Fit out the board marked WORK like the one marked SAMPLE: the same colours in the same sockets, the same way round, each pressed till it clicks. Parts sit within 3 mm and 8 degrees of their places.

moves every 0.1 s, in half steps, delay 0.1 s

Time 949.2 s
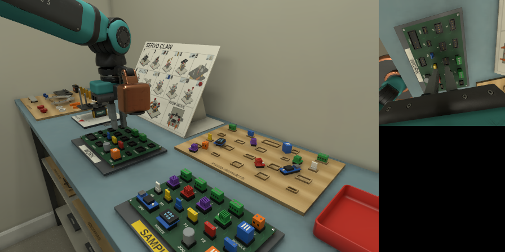C522 R455565404499600500576501565015

R624492459500498498500
R624496461
R624498461
R624498461
R624498461
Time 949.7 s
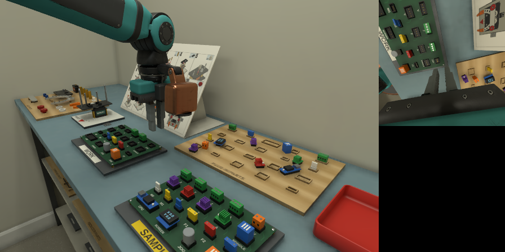C522 R482564396499600500576501566015

R622500461
R622500461
R622500461
R624498461500498498500
R624498461
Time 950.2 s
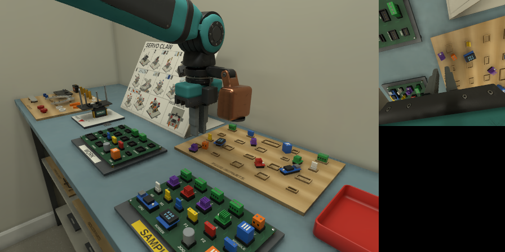C522 R510564388499600500576501566015

R622498461
R622498461
R622500461
R622500461
R623502463
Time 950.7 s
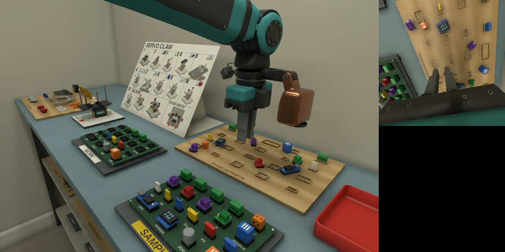C522 R537564379499600500575501566015

R623504463
R617510465
R609516464500498498500
R592522471
R571524477
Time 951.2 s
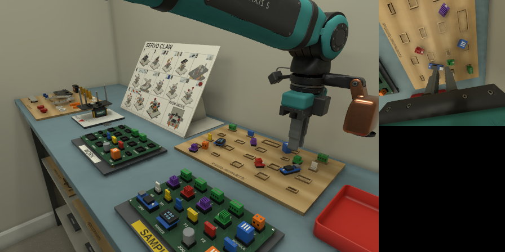C522 R563567372499600500574501567015

R544520486
R521510491
hold
hold
hold
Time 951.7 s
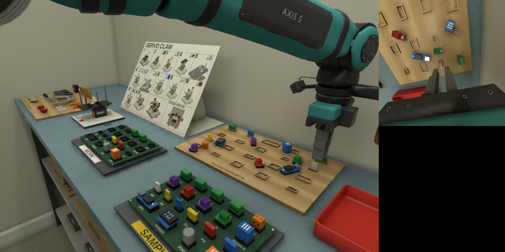C522 R571570369500600500574500567015

hold
hold
R496496501
hold
R496496501
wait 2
R496512501
R496528501500498500500
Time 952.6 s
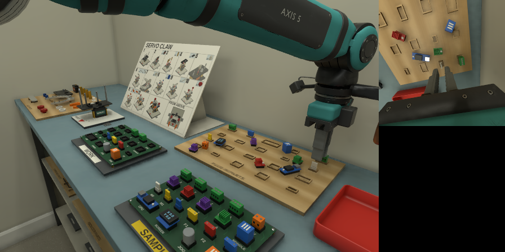C522 R571570369500600500574500567015

R498534500
R500526500
R498512499
hold
hold
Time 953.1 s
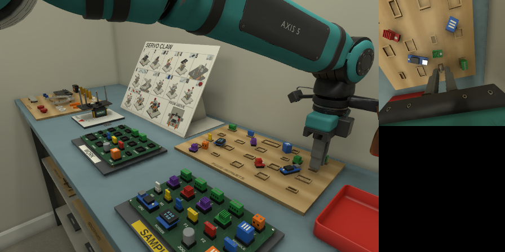C522 R571576369500600500574500568015

hold
R498498500500500500485
hold
hold
hold
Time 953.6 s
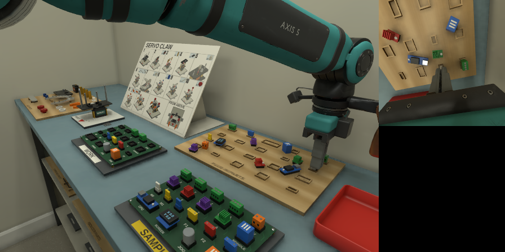C522 R571576369500600500574500568002

hold
R498496499
R498492499
R498468499
R492442502
R469428509
R441432522
R411448531
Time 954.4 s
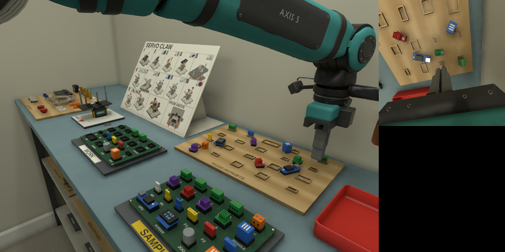C522 R568567370500600500574500568002

R390464540
R378478543
R375486545
R375492545502502500500
R375494545
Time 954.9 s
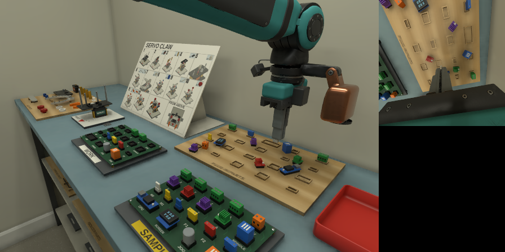C522 R544561379500600500574500567002

R375496543
R375496543500500502500
R375498545
R375498545
R375498545
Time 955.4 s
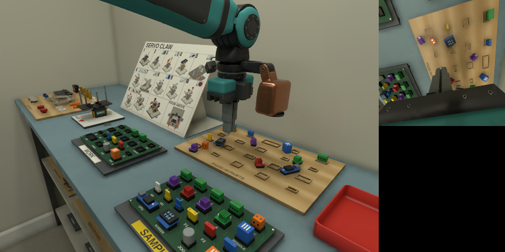C522 R514561390500600500574500567002

R375496543500502500500
R373498544
R373496544
R375498545
R375498545
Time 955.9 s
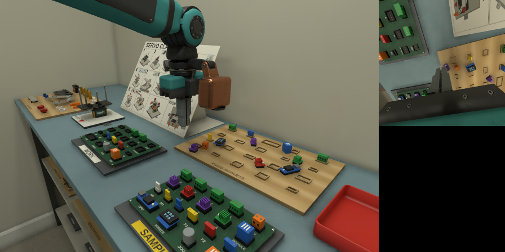C522 R490561399501600500575499566002

R375498545
R375498543
R375498543500502502500
R377498543
R377502545
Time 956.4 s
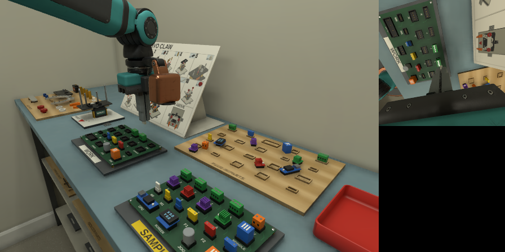C522 R463561409501600500576500566002

R377506545
R383512544
R394516539
R415520530
R438520523
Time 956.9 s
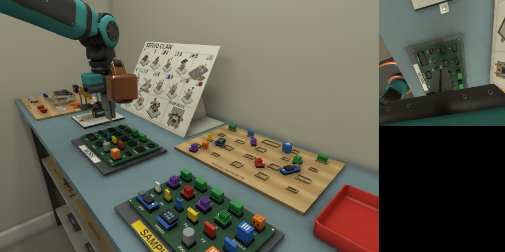C522 R436564419501600499576500565002

R466514512
hold
hold
R500498498
hold
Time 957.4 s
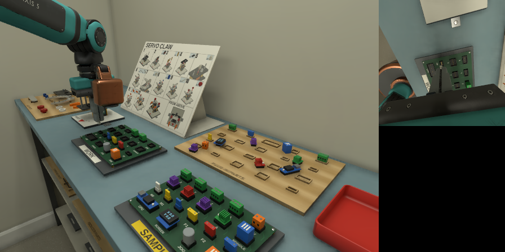C522 R431567420500600500576500565002

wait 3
R501498498
hold
hold
R501512496
R501526496
R501534498
R501530498
R500526498502502500500
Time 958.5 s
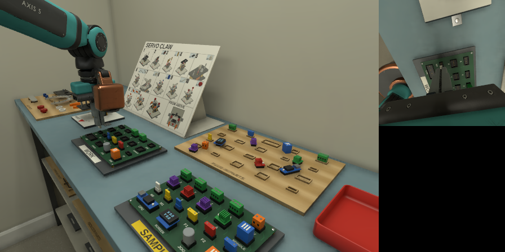C522 R431571420500600500576500565002

R500524498
R500522498
R501524498
R501526498
R501522498
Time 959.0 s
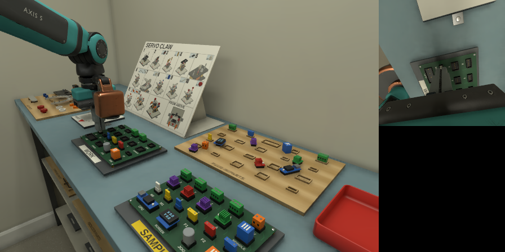C522 R431574420500600501576499565002

R501508498
R501494498
R501490498
hold
hold
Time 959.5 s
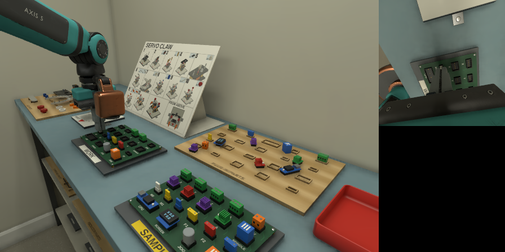C522 R431574420500600500576500565002

hold
R501490498500500498519
hold
hold
hold
hold
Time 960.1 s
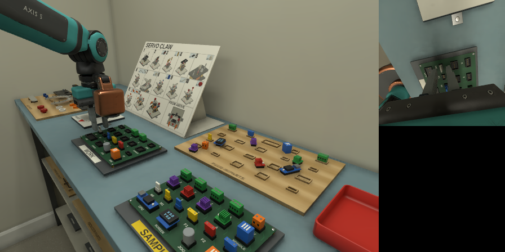C522 R432573420500600500576500565021

hold
R500490498
R500476498500500502500
R515464492500498502500
R543460482502494500500
R573464471502492500500
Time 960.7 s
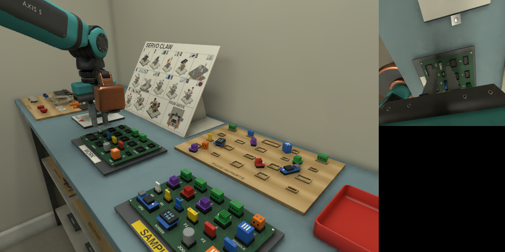C522 R434568419500600500575500566021

R596472461503490497500
R609480456503488497500
R614488453503486497500
R616492452501486498500
R617496454501488498500
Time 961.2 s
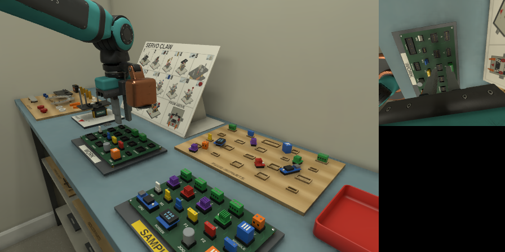C522 R457564411500600503569498572021

R617498454501488496500
R617498454503488495500
R617500454503488495500
R617504454501488496500
R613512455501488496500
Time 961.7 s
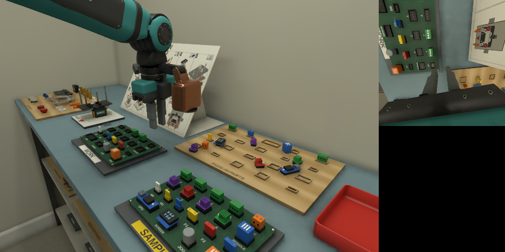C522 R482564401502600505562495578021

R605518459501488496500
R588522465501490496500
R567524472501492496500
R543520482
R520510489
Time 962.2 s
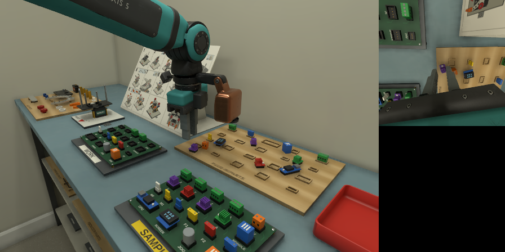C522 R501569394503600506556493583021

R507504496500498498500
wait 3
R498496499
hold
R496496499
hold
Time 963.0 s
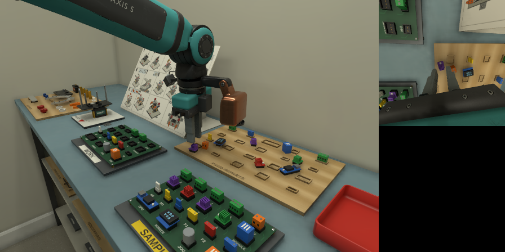C522 R502570394504600506555493583021

hold
hold
R498514499
R498528499500502500500
R498536499
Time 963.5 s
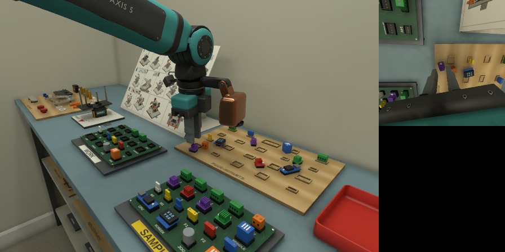C522 R501572394504600506555493583021

R498528500
R498514500
hold
R498500499
hold
hold
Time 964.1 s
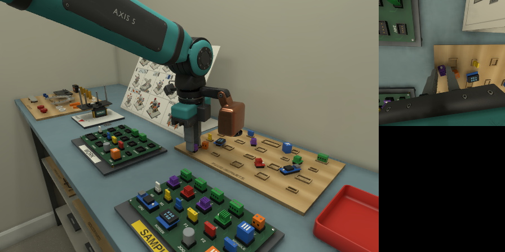C522 R501576394504600506556493583021

hold
hold
hold
R500498500
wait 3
R498498499500500500479
hold
hold
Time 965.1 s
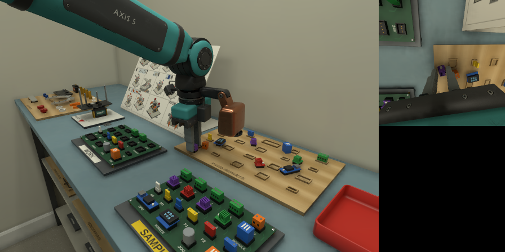C522 R501576394504600506556493583012

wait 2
R500498498
R500492498
R500468498
R494442501
R473430506500504500500
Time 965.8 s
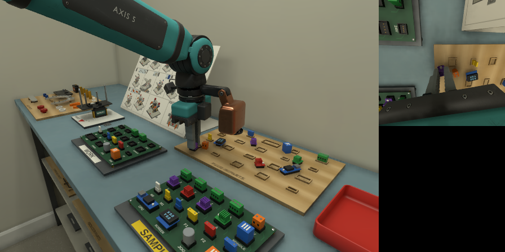C522 R501572394504600506556493583012

R448434514499510502500
R419450523499514502500
R398464530497516503500
R384478533497516505500
R381488536497518505500
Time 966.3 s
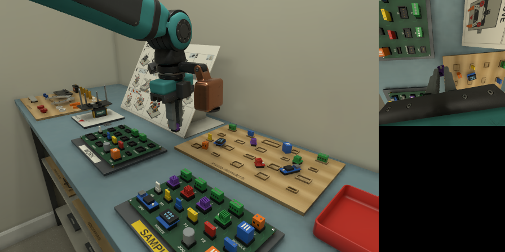C522 R484562399503600503564495577012

R381496534497518505500
R383504533497516505500
R388510532497516505500
R400516529499514504500
R419524523499512502500
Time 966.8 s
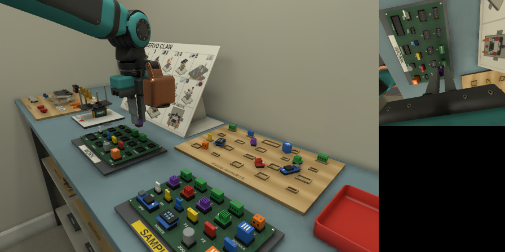C522 R460563406501600501573499568012

R442524516499510502500
R467518508
hold
hold
R500498498
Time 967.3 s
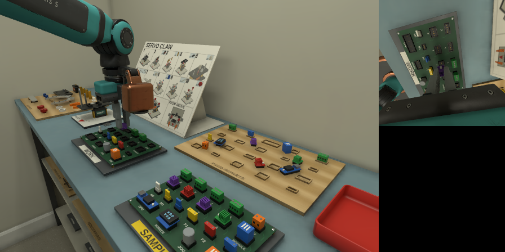C522 R452567409500600500576500565012

hold
R500500498
R500512498
R500526498
R500532498
R500530498502500500500
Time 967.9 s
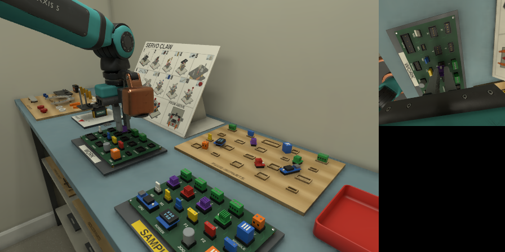C522 R452571409500600500576500565012

R500526498
R500524498
R500524498
R500526498
R500526498
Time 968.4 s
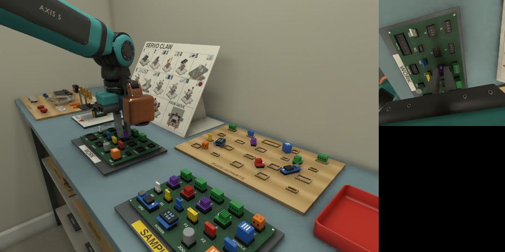C522 R452574409501600501576499565012

R500524498
R500510498
R500496498
R500492498
hold
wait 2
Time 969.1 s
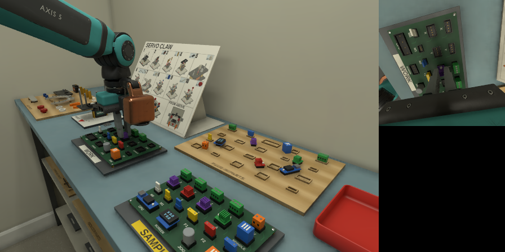C522 R452574409500600501576499565012

R500492498500500500510
hold
hold
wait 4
R500498498
R500490498
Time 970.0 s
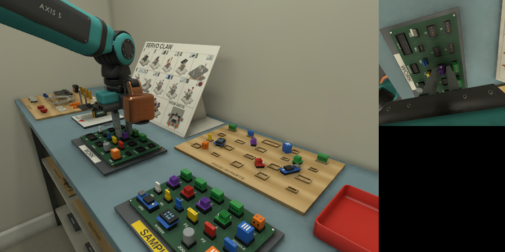C522 R452573409500600501576499565022

R500476498
R516462496500496500500
R547456489500490500500
R584460483500484500500
R612472476500478500500
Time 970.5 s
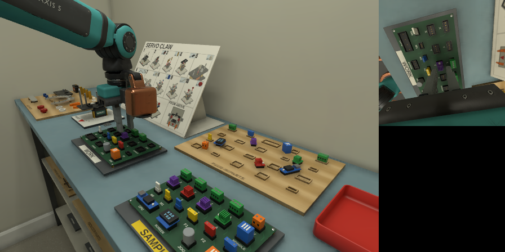C522 R457567408500600501574499568022

R626482475500476500500
R631490474500476500500
R633496473500476498500
R633502473500474498500
R629510474500476498500
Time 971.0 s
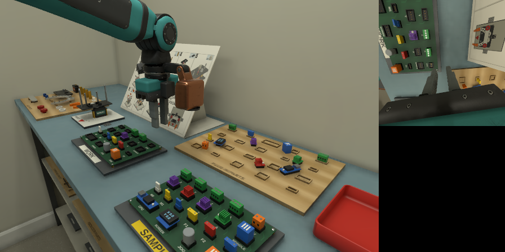C522 R484564403500600501560500580022

R622518476500476498500
R602524478500480498500
R578526484500484498500
R549524489500490498500
hold
